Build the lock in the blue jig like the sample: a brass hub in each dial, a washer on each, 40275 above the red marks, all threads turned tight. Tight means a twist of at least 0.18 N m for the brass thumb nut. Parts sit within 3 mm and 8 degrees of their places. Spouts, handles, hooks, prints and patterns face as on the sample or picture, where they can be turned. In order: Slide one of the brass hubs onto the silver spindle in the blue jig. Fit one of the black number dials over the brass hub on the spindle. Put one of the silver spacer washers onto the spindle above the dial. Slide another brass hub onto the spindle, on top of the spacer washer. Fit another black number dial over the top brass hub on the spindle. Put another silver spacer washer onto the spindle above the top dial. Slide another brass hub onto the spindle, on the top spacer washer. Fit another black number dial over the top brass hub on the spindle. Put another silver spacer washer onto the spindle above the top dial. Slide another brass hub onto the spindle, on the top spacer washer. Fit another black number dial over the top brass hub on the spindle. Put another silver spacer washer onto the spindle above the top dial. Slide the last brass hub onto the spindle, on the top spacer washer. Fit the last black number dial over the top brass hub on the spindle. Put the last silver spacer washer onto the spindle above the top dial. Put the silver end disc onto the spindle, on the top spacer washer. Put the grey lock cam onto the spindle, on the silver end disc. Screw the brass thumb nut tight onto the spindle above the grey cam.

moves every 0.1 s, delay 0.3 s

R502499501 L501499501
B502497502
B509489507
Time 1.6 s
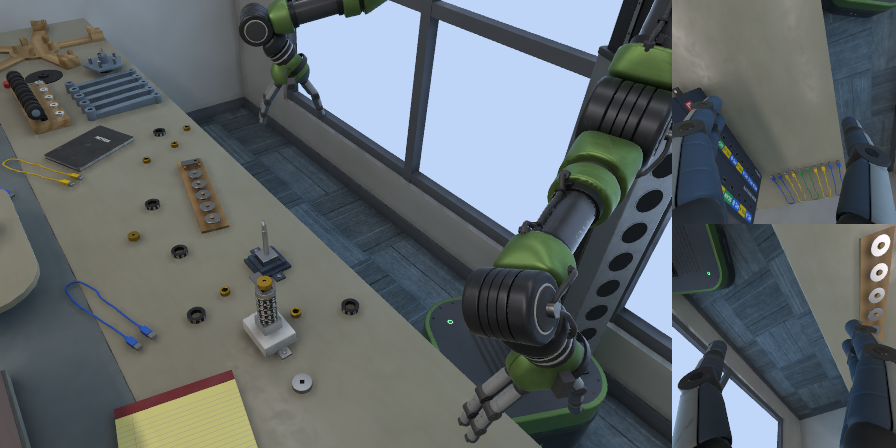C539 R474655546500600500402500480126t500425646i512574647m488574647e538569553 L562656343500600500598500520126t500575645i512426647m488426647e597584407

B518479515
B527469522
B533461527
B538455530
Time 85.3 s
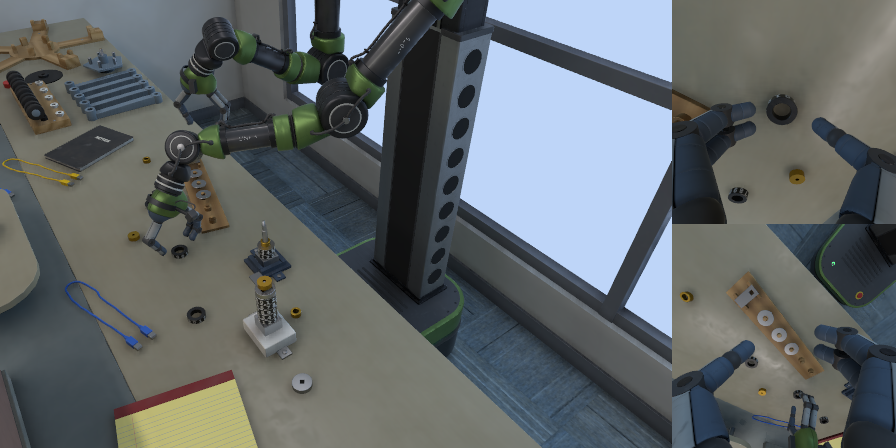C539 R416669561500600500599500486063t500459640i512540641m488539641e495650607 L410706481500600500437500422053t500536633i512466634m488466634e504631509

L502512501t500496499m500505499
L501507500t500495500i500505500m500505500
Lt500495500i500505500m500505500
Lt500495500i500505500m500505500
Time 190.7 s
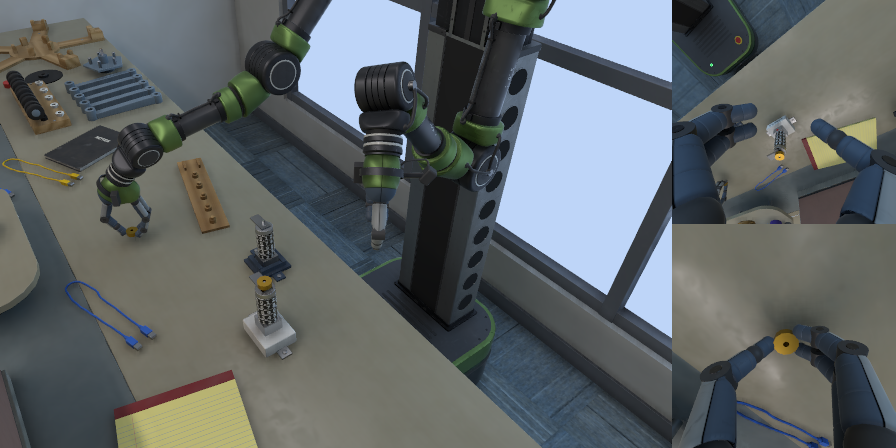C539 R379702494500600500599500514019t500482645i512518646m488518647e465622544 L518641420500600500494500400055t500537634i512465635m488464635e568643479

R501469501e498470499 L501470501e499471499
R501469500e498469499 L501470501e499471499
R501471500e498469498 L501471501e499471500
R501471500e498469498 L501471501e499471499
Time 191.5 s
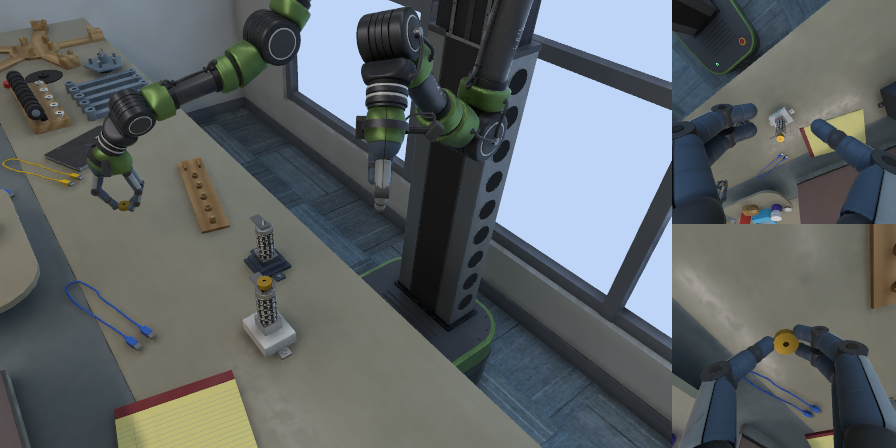C539 R379683494500600500599500514019t500482645i512518646m488518647e465604544 L518622420500600500494500400055t500537634i512465635m488464635e567624478

R501469501e498469499 L501470500e499471499
R501469501e498469499 L501470501e499471499
R501470501e498469499 L501471501e499471499
R501471501e498469498 L501471501e499471500
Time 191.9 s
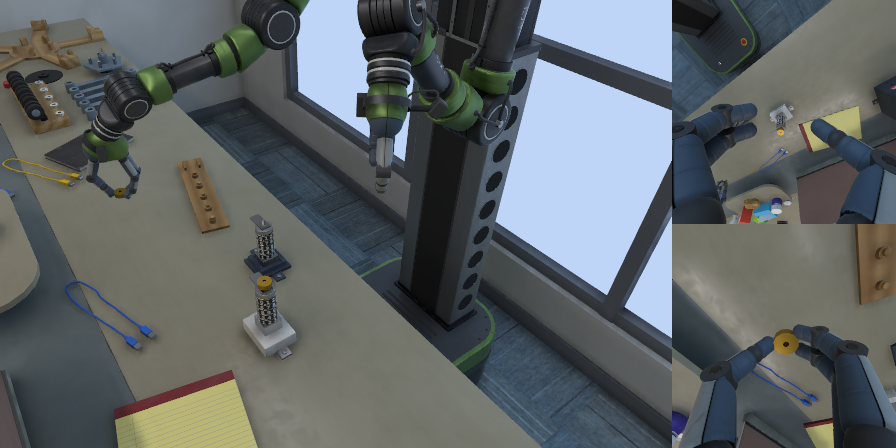C539 R379674494500600500599500514019t500482645i512518646m488518647e465595544 L518613419500600500494500400055t500537634i512465635m488464635e567615478

R501472501e497469498 L501472501e500471500
R501473500e497468498 L501474501e501471501
R501478500e496468497 L501479501e503473502
R501484501e496476497 L501485501e502481502
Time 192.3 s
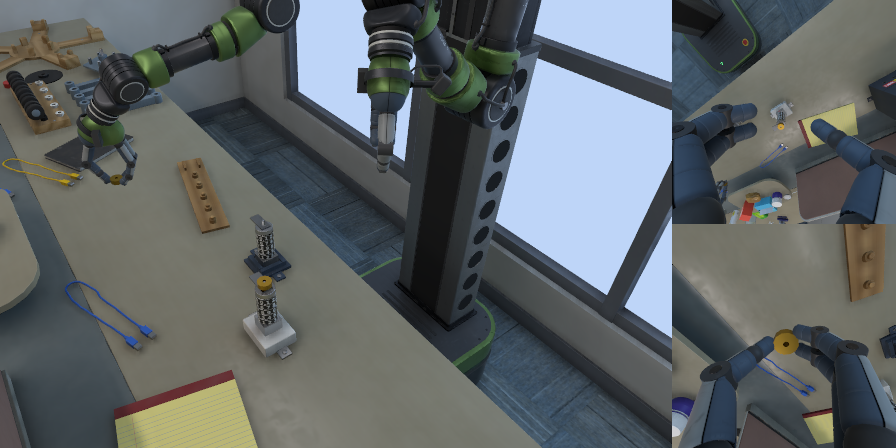C539 R379665494500600500599500514019t500482645i512518646m488518647e465586544 L518604420500600500494500400055t500537634i512465635m488464635e567606479

hold
R501496501
hold
hold
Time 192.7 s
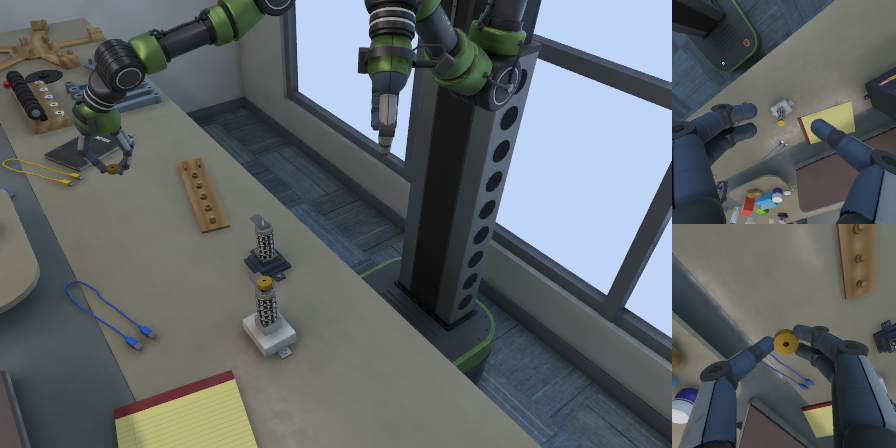C539 R379659494500600500599500514019t500482645i512518646m488518647e465579544 L518598420500600500494500400055t500537634i512465635m488464635e568600479

L501499500
hold
hold
R508496499500498500500
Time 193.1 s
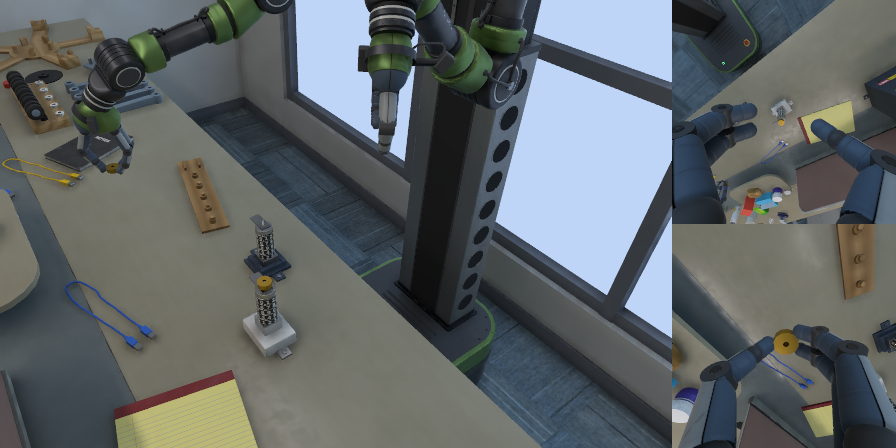C539 R379659494500600500599500514019t500482645i512518646m488518647e465578544 L518598419500600500494500400055t500537634i512465635m488464635e568599479

R516494497500497500500
R532496491500493500500
R547499487500490500500
R561504482500486500500
R569507480500484500500
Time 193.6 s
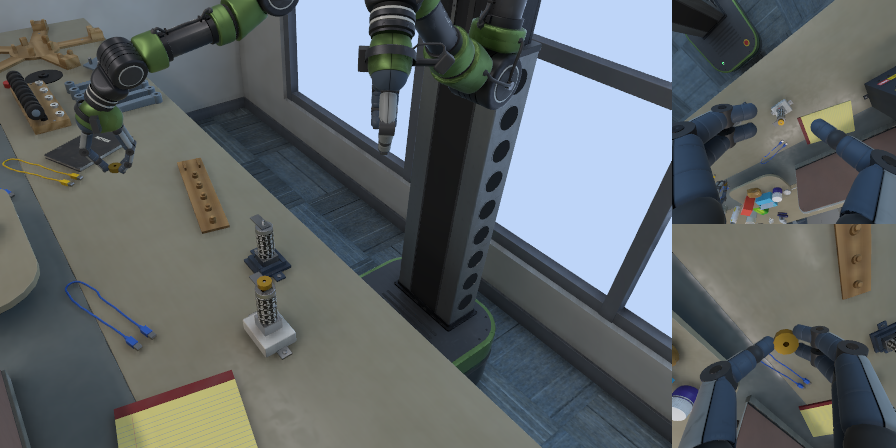C539 R383658493500600500599500517019t500482645i512518646m488518647e469581545 L518598419500600500494500400055t500537634i512465635m488464635e568599479

R573509479500483500500
R574510479500482500500
R574512479500481500500
R574513479500481499500
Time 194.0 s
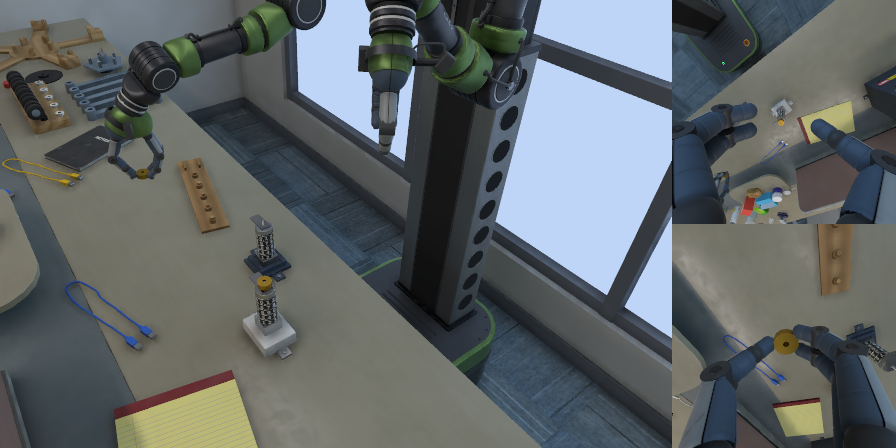C539 R403660487500600500595500533019t500482645i512518646m488518647e483590550 L518598419500600500494500400055t500537634i512465635m488464635e568599479

R574514478500480499500
R573514478500480499500
R572514479499479499500
R570514480499479499500
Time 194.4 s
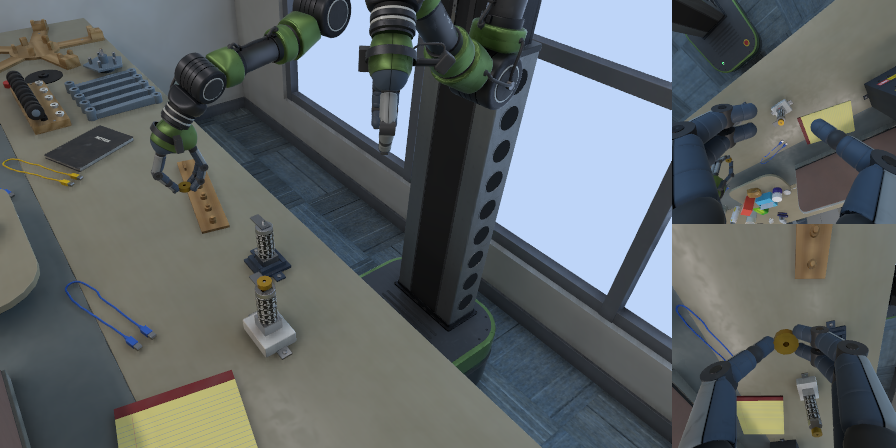C539 R426664480500600501586500551019t500482645i512518646m488518647e496596555 L518598419500600500494500400055t500537634i512465635m488464635e568599479

R565513482499481500500
R558512484500483500500
R548510487500485500500
R540508489500488499500
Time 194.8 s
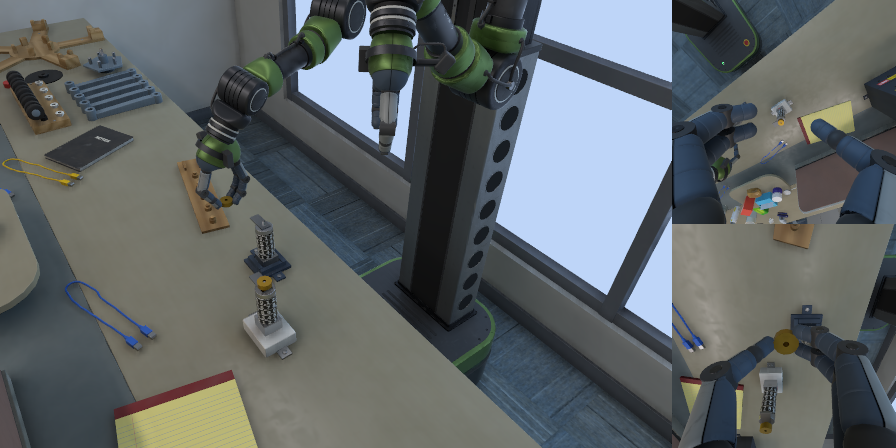C539 R448669474500600500572500569019t500482645i512518646m488518647e504598560 L518598419500600500494500400055t500537634i512465635m488464635e568599479

R530505492499491499500
R521504494499493499500
R513502497
hold
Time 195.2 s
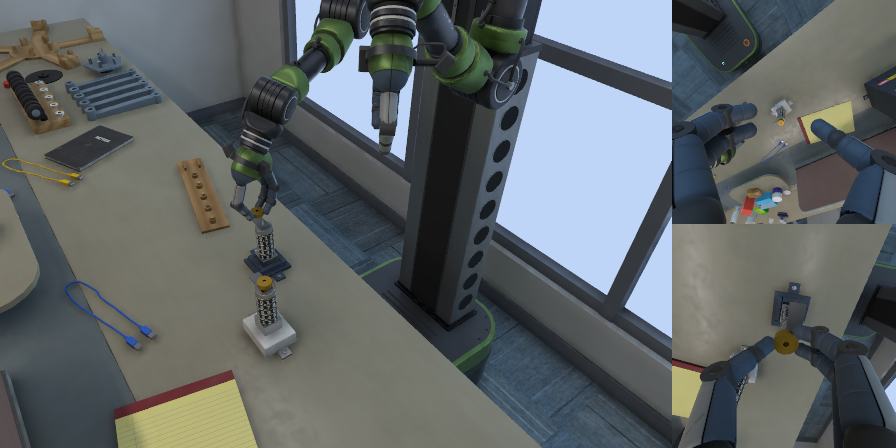C539 R462672470500600500562500579019t500482645i512518646m488518647e507599561 L518598419500600500494500400055t500537634i512465635m488464635e568599479

hold
hold
hold
hold
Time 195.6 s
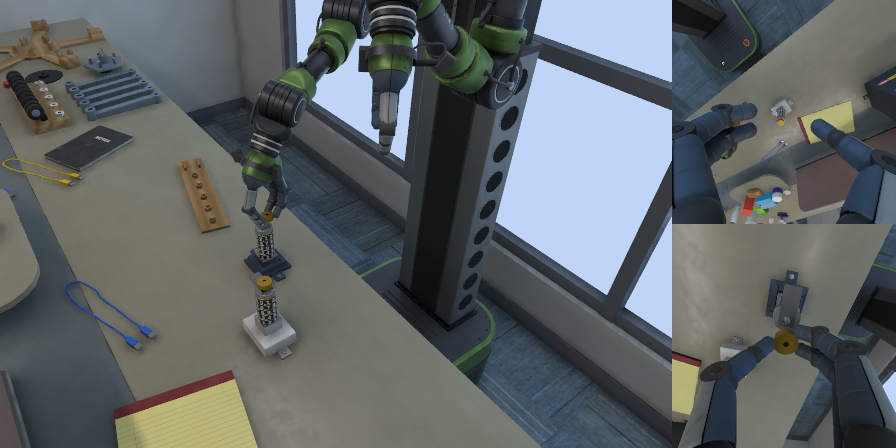C539 R465673469500600500559500581019t500482645i512518646m488518647e508599562 L518598419500600500494500400055t500537634i512465635m488464635e568599479

hold
hold
hold
R500499502
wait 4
R497500505501500500500
R494500508502500501500
R492501510503500501500
R493502509
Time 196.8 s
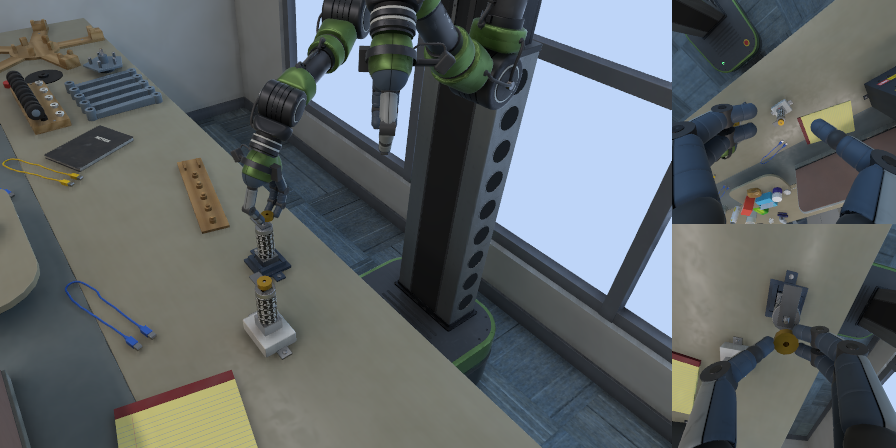C539 R465673469500600500559500581019t500482645i512518646m488518647e508599562 L518598419500600500494500400055t500537634i512465635m488464635e568599479

R495504507502500500500
R498506504t500506498m500492497
R499507502
R500507501
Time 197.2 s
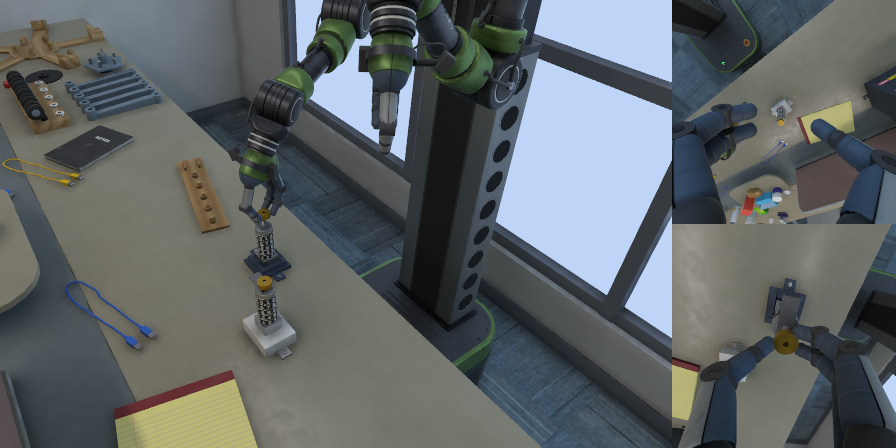C539 R462673472500600502559498581019t500482645i512518646m488518647e507599562 L518598419500600500494500400055t500537634i512465635m488464635e568599479

R500506501
R500505501
R500504501
R500504502
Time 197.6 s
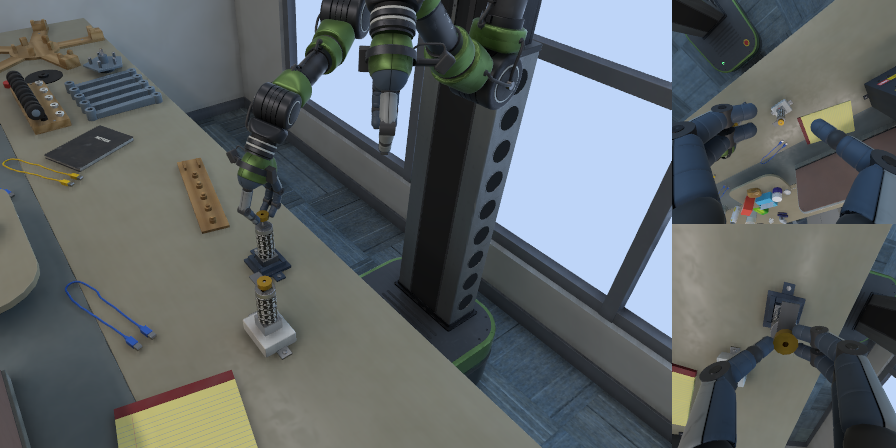C539 R462676472500600503559497581019t500481645i512517646m488518646e507599561 L518598419500600500494500400055t500537634i512465635m488464635e568599479

hold
hold
hold
hold
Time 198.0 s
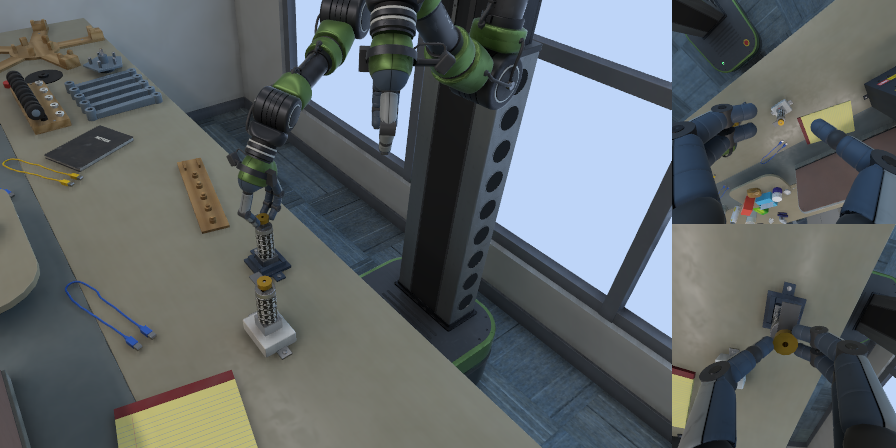C539 R462677472500600503559497581019t500481645i512517646m488517646e507599561 L518598419500600500494500400055t500537634i512465635m488464635e568599479

hold
R501499500500510501500
R501500500499522501500
R501500500498537501500
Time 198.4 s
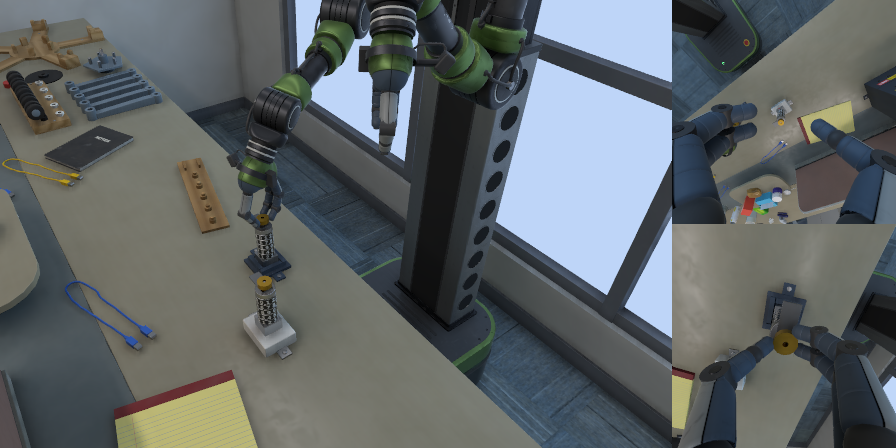C539 R462678472500600503559498581019t500481645i512517646m488517646e507599561 L518598419500600500494500400055t500537634i512465635m488464635e568599479

R500500501497547501500
R500499502497555501500
R500499502498559501500
R499499502499561501500
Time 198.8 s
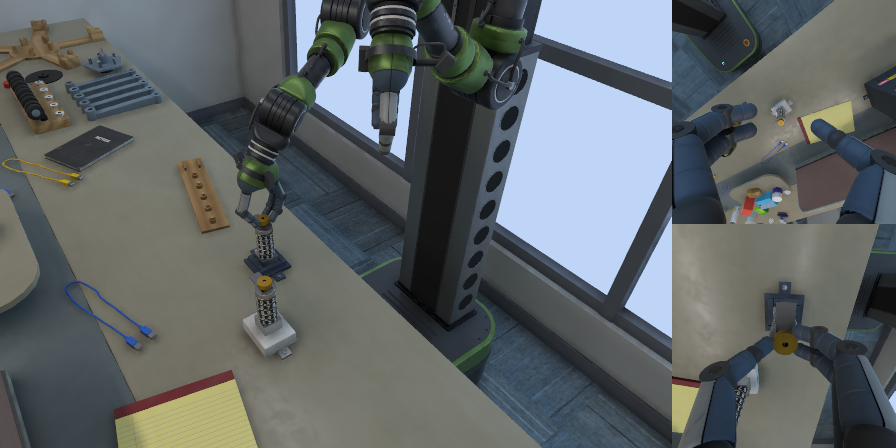C539 R462678472500600502581499559019t500481645i512517646m488517646e507598559 L518598419500600500494500400055t500537634i512465635m488464635e568599479

R499499501500561501500
R500499501500561501500
R500499501500561501500
R500499502500561501500
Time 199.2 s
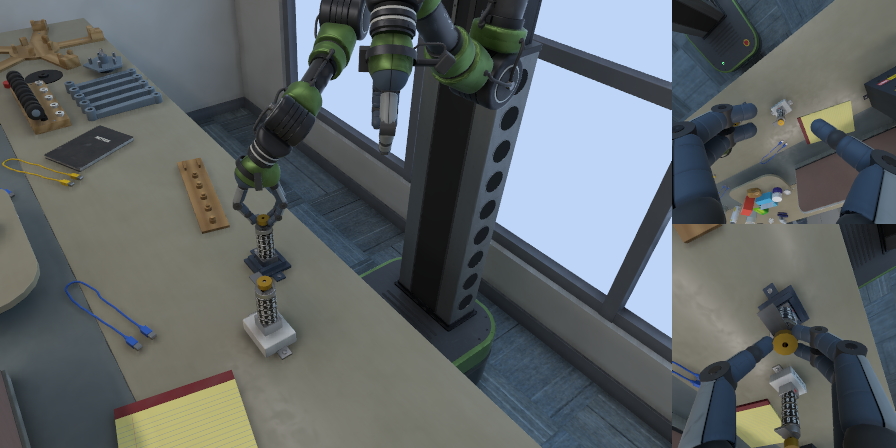C539 R462678473501600500600499499019t500481645i512517646m488517646e505596551 L518598419500600500494500400055t500537634i512465635m488464635e568599479

R500499502500561501500
R500499502501560500500
R500499502501560500500
R500499502501561500500t500508498i500495498m500494498
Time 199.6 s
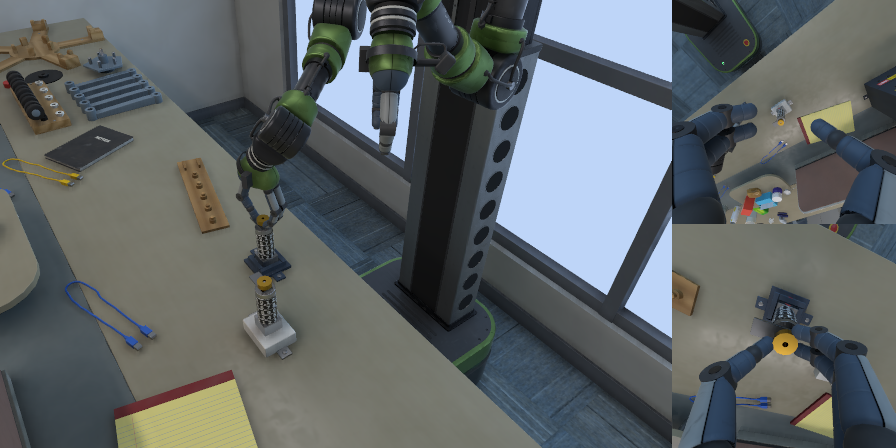C539 R462678473500600499578500438019t500481645i512517646m488517646e502591539 L518598419500600500494500400055t500537634i512465635m488464635e568599479

R501499502500561500500
R501499502500561500500
R501499502500561500500
R501499502500561499500
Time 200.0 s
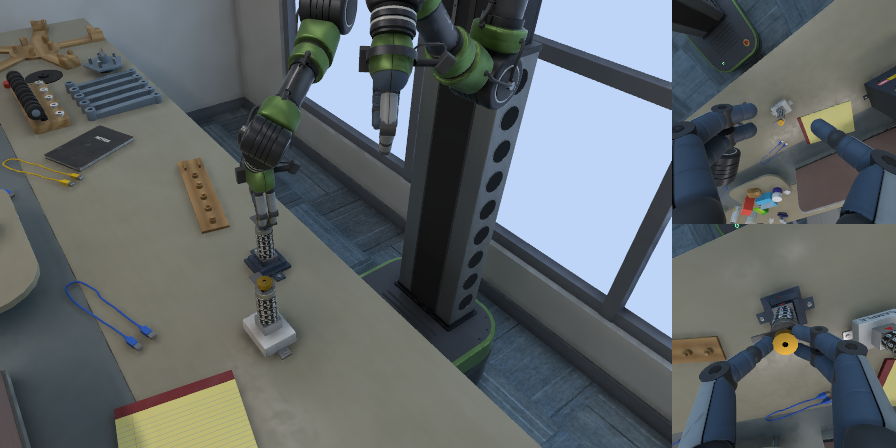C539 R462678473499600500524500403019t500481645i512517646m488518646e495583528 L518598419500600500494500400055t500537634i512465635m488464635e568599479

R501499502499561499500
R501499501499561499500
R501499501499561500500
R501499501499562500500
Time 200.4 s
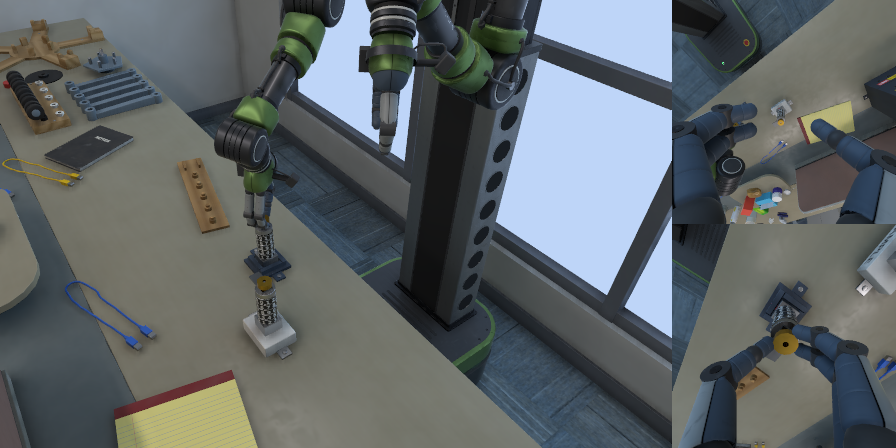C539 R462678473499600501460500408019t500482645i512518646m488518646e489579524 L518598419500600500494500400055t500537634i512465635m488464635e568599479

R501499500499562500500
R501499500499562499500
R500500500498561499500
R500500500498561500500
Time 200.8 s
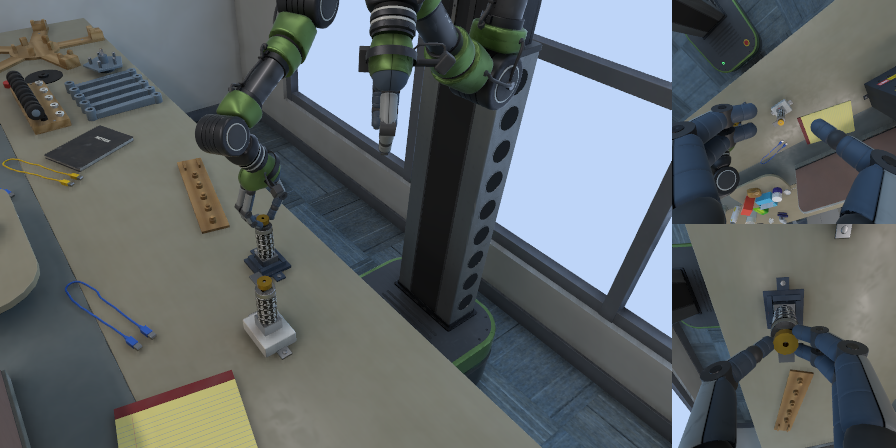C539 R463678473499600501412499452019t500482645i512518646m488518646e487583531 L518598419500600500494500400055t500537634i512465635m488464635e568599479

R500499500498561500500
R501499500498562500500
R500499500498562500500
R500499500498562500500
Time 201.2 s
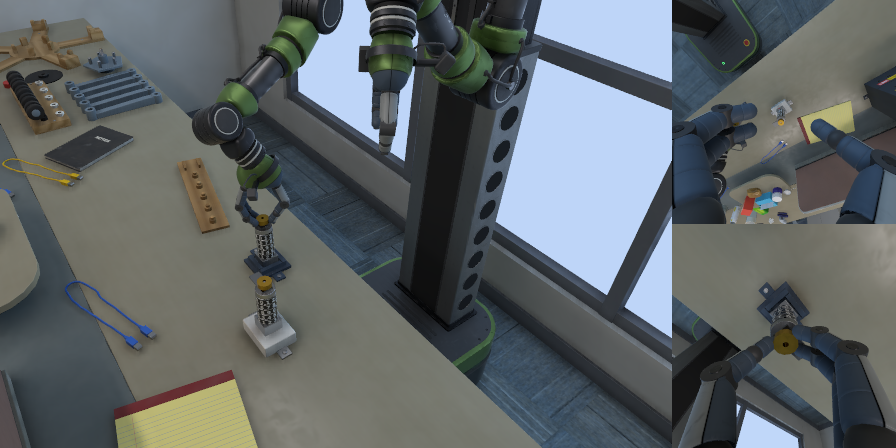C539 R462678473499600502401499515019t500482645i512518646m488518646e490589541 L518598419500600500494500400055t500537634i512465635m488464635e568599479

R500499500498562501500
R500499500498562501500
R500499500498561501500
R500499500498560501500
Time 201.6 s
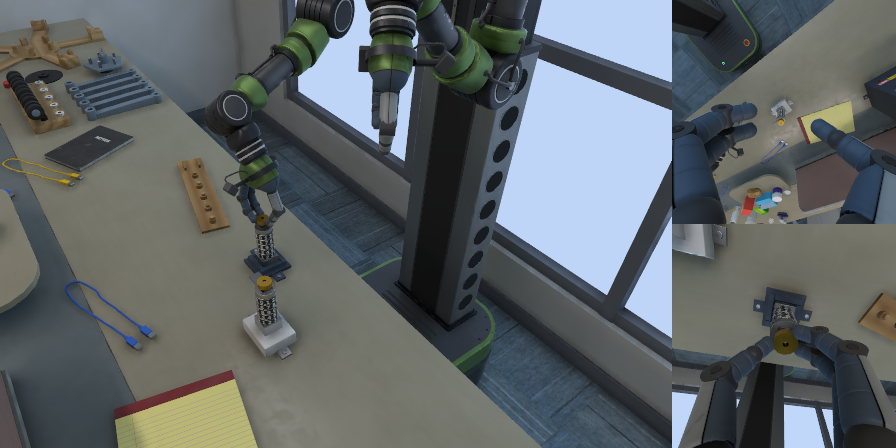C539 R462678472500600502431499572019t500482645i512518646m488518646e497595552 L518598419500600500494500400055t500537634i512465635m488464635e568599479

R499499500498557501500
R499499500498547501500
R499499499498536501500
R500499499498522501500
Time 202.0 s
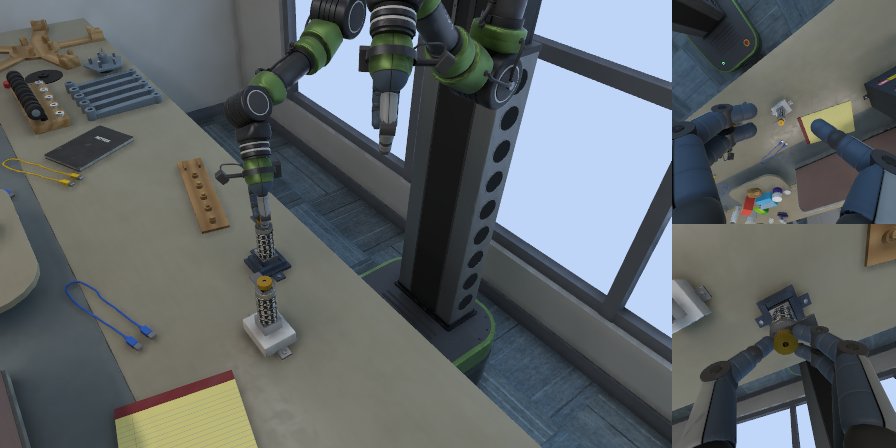C539 R462678473500600502489498599019t500482645i512517646m488518646e504598560 L518598419500600500494500400055t500537634i512465635m488464635e568599479

R500499500
R500499501499505501500
hold
hold
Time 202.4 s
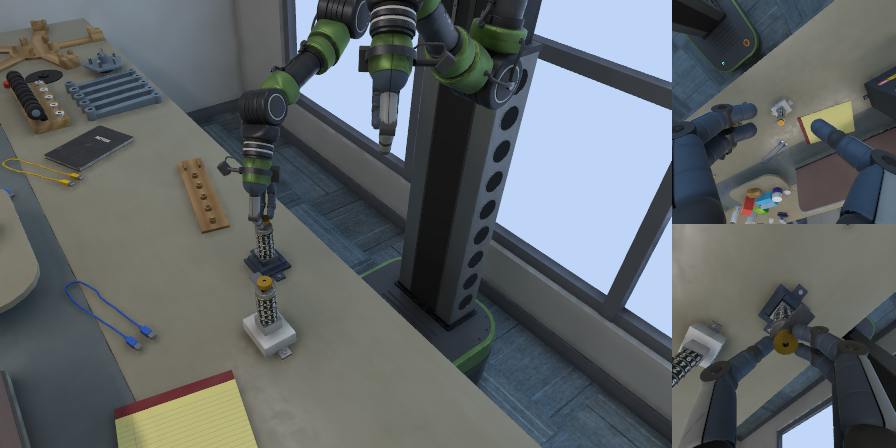C539 R462678472501600501520499598019t500482645i512517646m488518646e506599562 L518598419500600500494500400055t500537634i512465635m488464635e568599479

hold
R501498501500490500500t500506498i500496499m500495499
R501498501500479500500t500502500i500499500m500498500
R501497501500464500500t500499500i500501500m500501500
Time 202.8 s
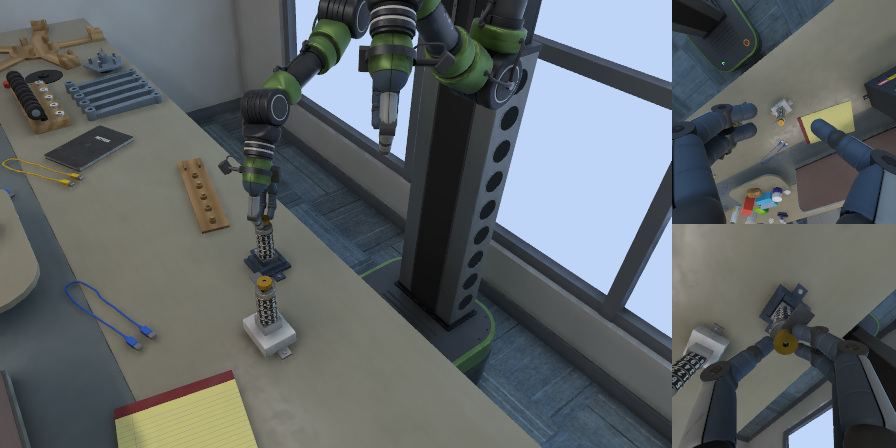C539 R462678472500600500521500598019t500482645i512517646m488518646e506599562 L518598419500600500494500400055t500537634i512465635m488464635e568599479

R501497501500453500500t500498500i500502500m500502500
R501497501500445500500t500497500i500503500m500504500
R501497500499439500500i500503500
R501498500499437499500m500502500
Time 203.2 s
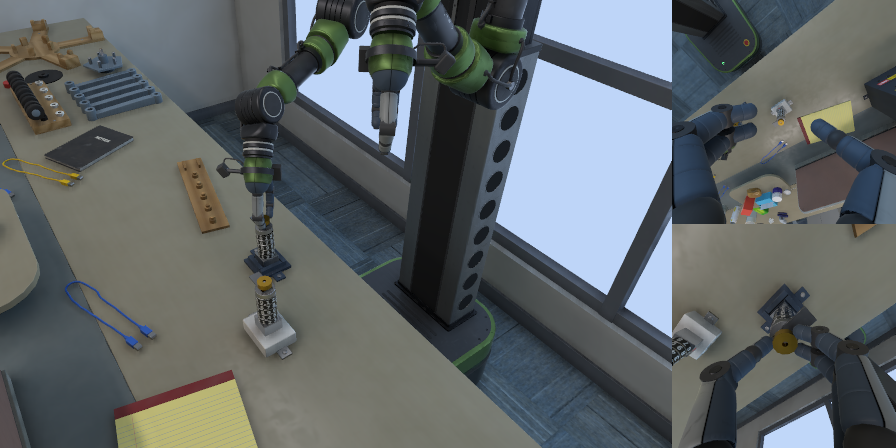C539 R462678472500600501491499600022t500479646i512519646m488519646e504598561 L518598419500600500494500400055t500537634i512465635m488464635e568599479

R501498500499436499500t500499499
R501498501499436499500
R501498501500435499500
R501498501500435499500i500501500
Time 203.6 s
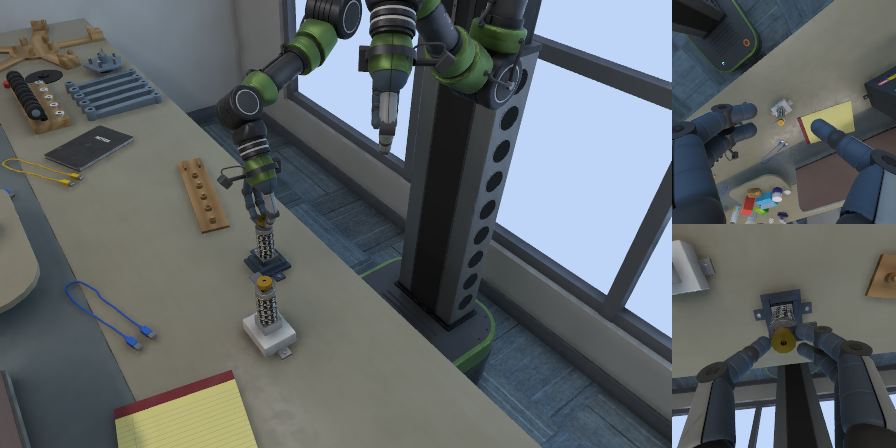C539 R462677473499600501432499573027t500477646i512521646m488522647e498595553 L518598419500600500494500400055t500537634i512465635m488464635e568599479

R501498501500435499500m500501500
R502498502501436499500
R501498502501436499500i500501500
R501498502501436499500
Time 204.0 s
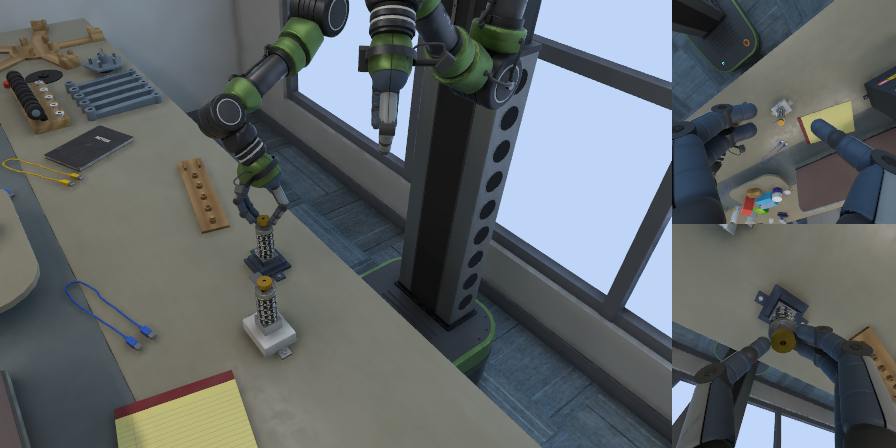C539 R462677473499600500401499511028t500476645i512522646m488522647e490590542 L518598419500600500494500400055t500537634i512465635m488464635e568599479

R501498502501436499500
R501498502501436499500
R501499502501436500500
R501499502500436500500
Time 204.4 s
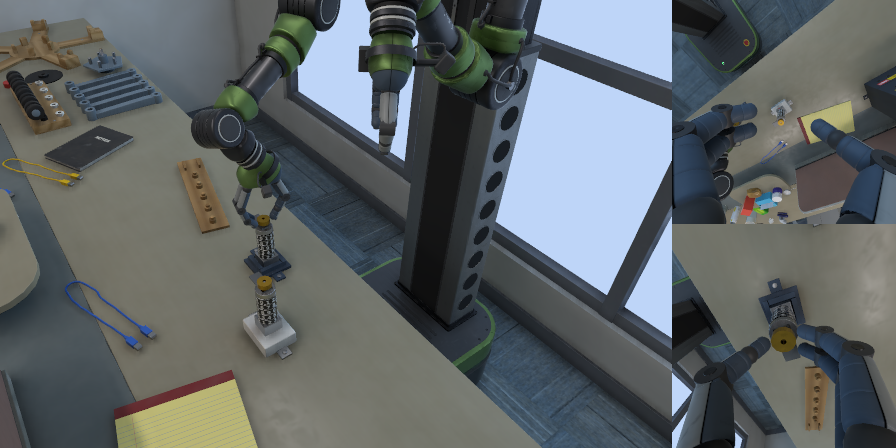C539 R462677473499600500416499445029t500476645i512523646m488523647e487583530 L518598419500600500494500400055t500537634i512465635m488464635e568599479

R501499502501436500500
R500498502501436500500
R500498502501435500500
R500499502501435500500
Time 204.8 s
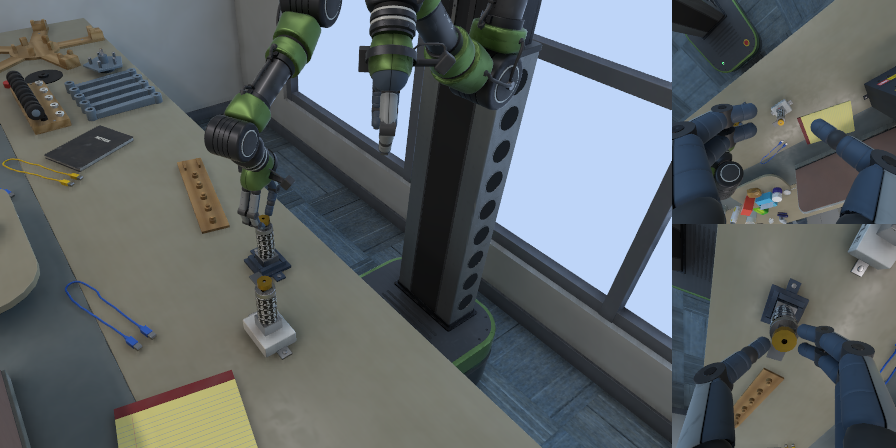C539 R462677473500600499471499404029t500476645i512523646m488523647e490580526 L518598419500600500494500400055t500537634i512465635m488464635e568599479

R500499502501436500500
R500499501500436501500
R499499501500436501500
R500499501500435501500
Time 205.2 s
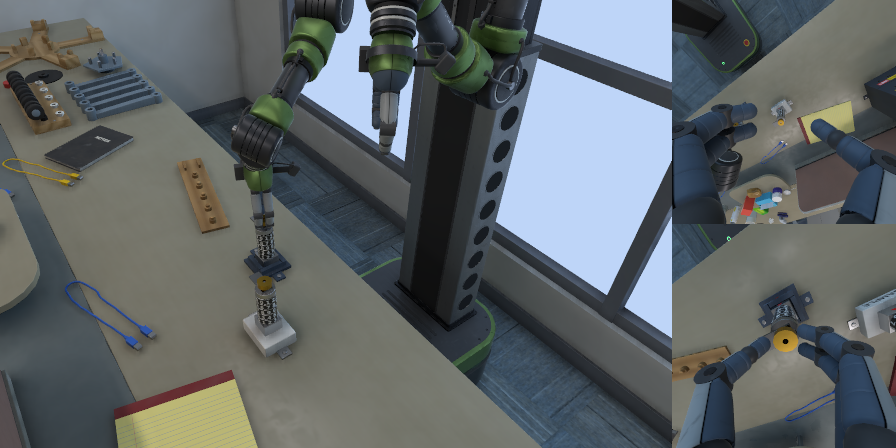C539 R462677473500600500540500408029t500476645i512523646m488523647e497586531 L518598419500600500494500400055t500537634i512465635m488464635e568599479

R500499502500436501500
R500499502500436501500
R500499501500436501500
R500499501500436501500
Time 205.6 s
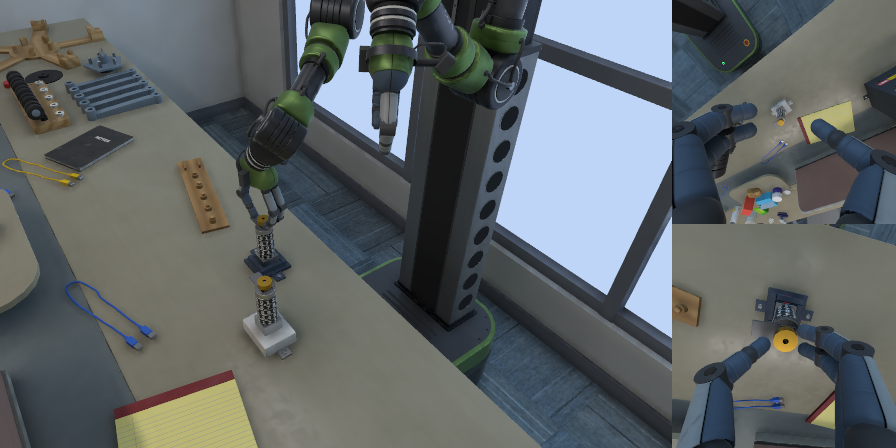C539 R462677472501600500589499455029t500476645i512523646m488523647e503593542 L518598419500600500494500400055t500537634i512465635m488464635e568599479

R500499501500436501500
R500500501500438501500
R500501501499443501500
R499501500499454501500
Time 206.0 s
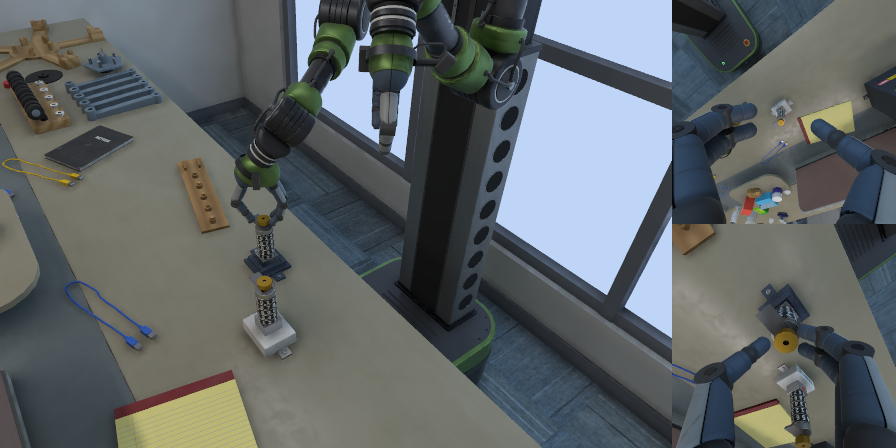C539 R462677472501600501597499523029t500476645i512523646m488523647e506597555 L518598419500600500494500400055t500537634i512465635m488464635e568599479

R499501500499466501500
R499500500499479501500
hold
hold
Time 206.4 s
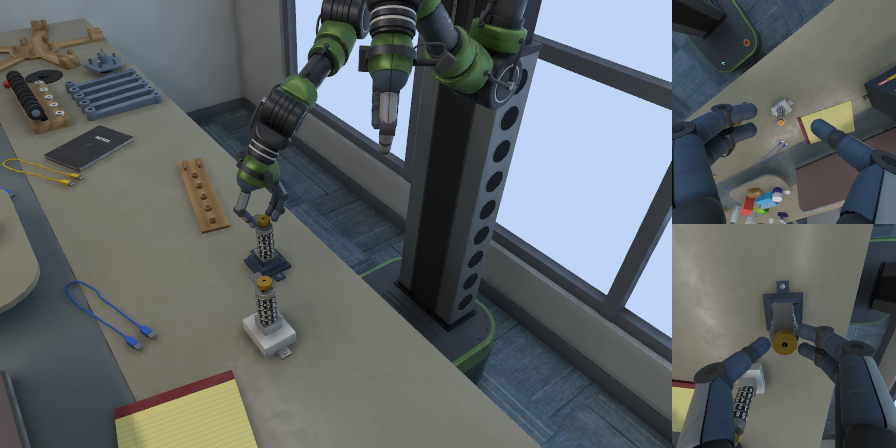C539 R462678472500600501571499570029t500476645i512523646m488523647e507599561 L518598419500600500494500400055t500537634i512465635m488464635e568599479

hold
hold
hold
R501499501500502500500t500503500i500496500m500496500
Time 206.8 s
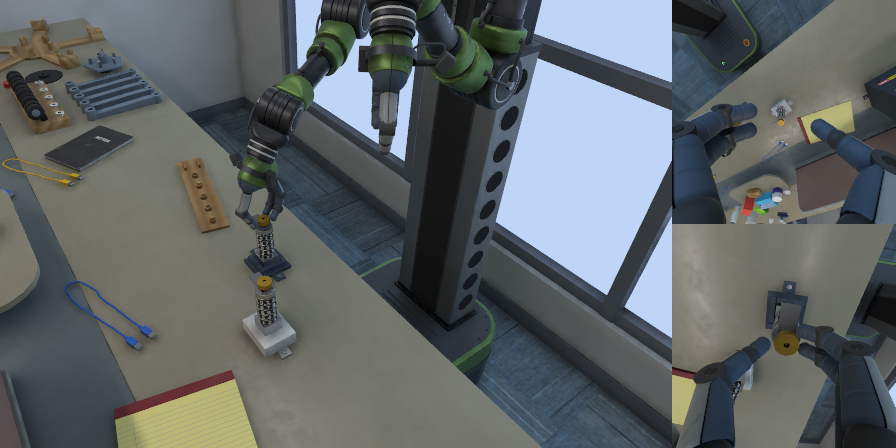C539 R462678472499600500565500576029t500476645i512523646m488523647e507599562 L518598419500600500494500400055t500537634i512465635m488464635e568599479

R501499501500503500500t500504500i500495500m500495500
R501498501500504500500m500495500
R500499500500505500500t500504500i500495500m500498500
R500499500500512500500t500501501i500495500m500501500
R500499501500522500500t500499500i500495500
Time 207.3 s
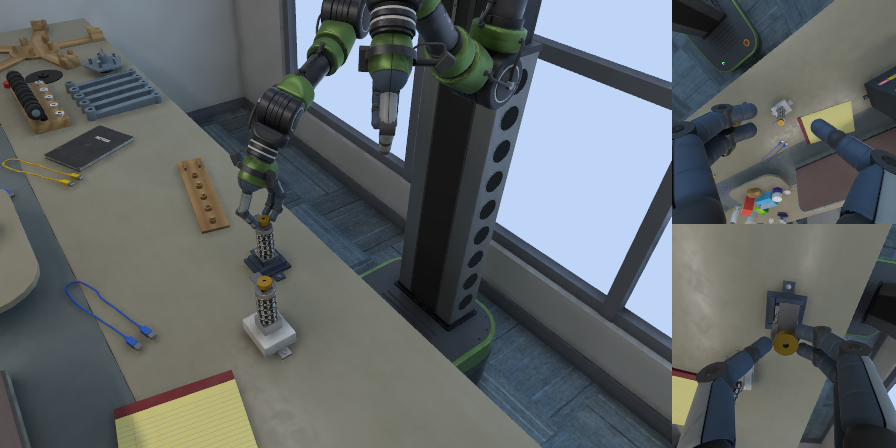C539 R462678472500600500566500575023t500479645i512519646m488520647e507599562 L518598419500600500494500400055t500537634i512465635m488464635e568599479

R500499501500535500500t500502499i500498499m500496499
R500499501499546500500t500506497i500497498m500493498
R500499501499554501500t500509497i500495498m500491498
R500499501500558501500
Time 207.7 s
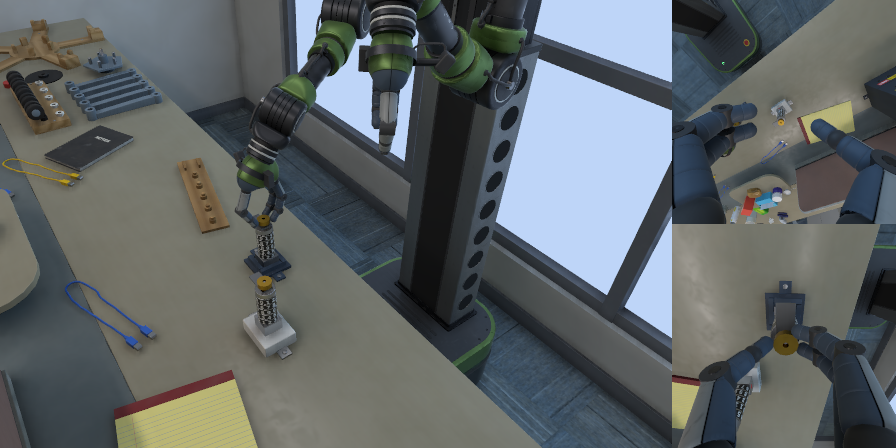C539 R462678473500600501580499560021t500479645i512516647m488521647e507598560 L518598419500600500494500400055t500537634i512465635m488464635e568599479

R500498500500560501500t500507498
R499498500500560501500m500492497
R499498501500560501500
R500499501501560501500
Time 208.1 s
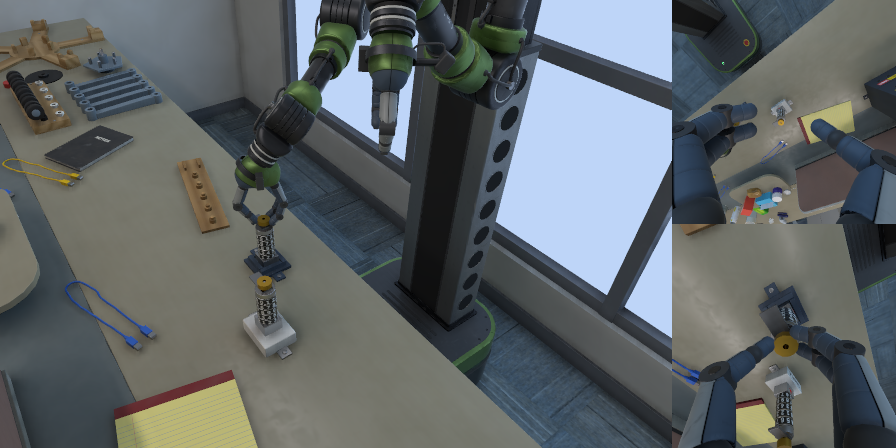C539 R462678473501600500600499506018t500482644i512515646m488520647e506596552 L518598419500600500494500400055t500537634i512465635m488464635e568599479

R500499502501560501500
R501499502501560500500
R501499502501560500500
R501499503501560500500
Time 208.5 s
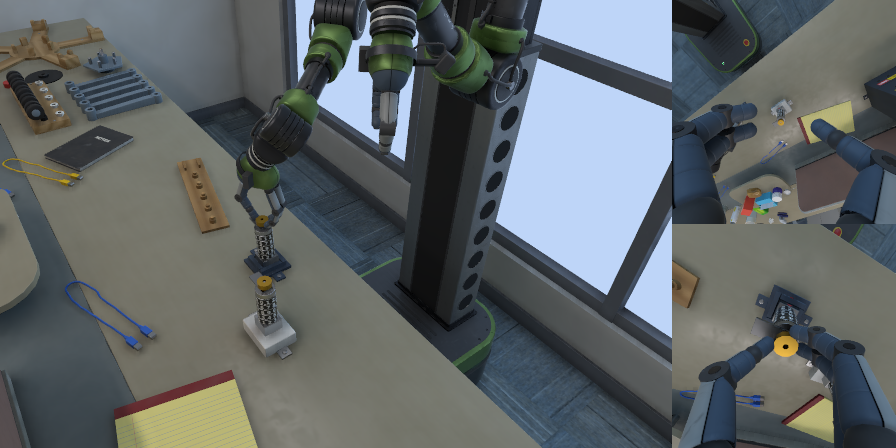C539 R462678473500600499583500444018t500481645i512515646m488519646e502592540 L518598419500600500494500400055t500537634i512465635m488464635e568599479

R500499503501560500500
R501499503501560499500 L500499502
R501499503500560499500
R501499503500560499500
